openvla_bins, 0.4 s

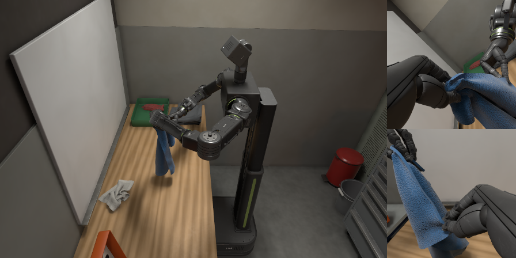R -129 -7 1512, -7 93 -36, -99 -9 -4, 0, tips 12 34 105, 18 39 104, 3 39 106, -11 39 102, -23 39 92. L -184 -39 1382, -10 50 86, 21 85 -48, 2, tips 12 -34 105, 19 -49 107, 0 -48 108, -11 -39 102, -23 -40 92. Base. Camera 1254, 2 -81 -59

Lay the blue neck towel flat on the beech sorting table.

117 106 140 159 126 139 0 128 128 128 128 128 128 128 128 128 128 128 128 128 128 128 122 128 132 126 99 94 0 128 128 128 128 128 128 128 128 128 128 128 128 128 128 128 128 128 128
